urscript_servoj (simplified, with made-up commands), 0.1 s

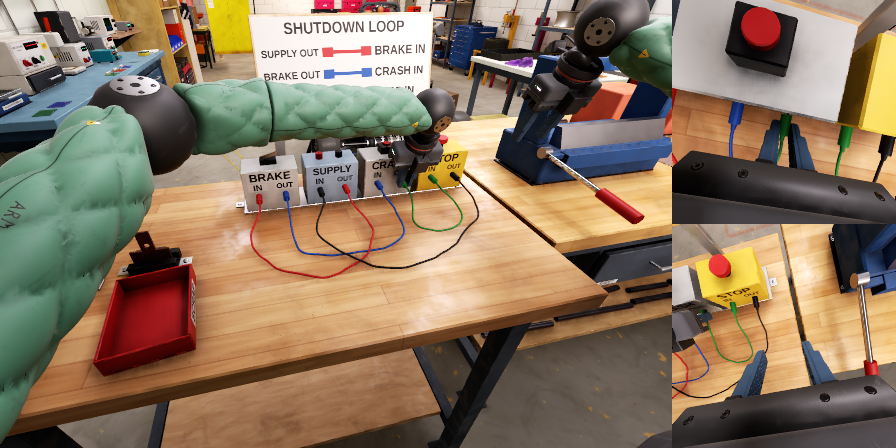R joints 129 89 -107 114 -91 92 -150, 628 -619 209, 34 -3 -94, -9 -100 0, 49. L joints 101 -14 -99 70 -96 79 -100, 765 -419 59, 35 -2 -94, -9 -100 -1, 13. Torso joints 586. Camera 143 -36 441, 77 -25 -59, -31 -95 0
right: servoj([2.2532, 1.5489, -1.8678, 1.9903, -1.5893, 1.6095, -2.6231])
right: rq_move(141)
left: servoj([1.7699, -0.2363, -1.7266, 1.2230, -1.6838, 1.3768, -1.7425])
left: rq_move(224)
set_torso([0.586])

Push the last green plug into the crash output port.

right: servoj([2.2511, 1.5464, -1.8695, 1.9870, -1.5892, 1.6067, -2.6239])
left: servoj([1.7686, -0.2401, -1.7341, 1.2009, -1.7031, 1.3583, -1.7533])
left: rq_move(255)
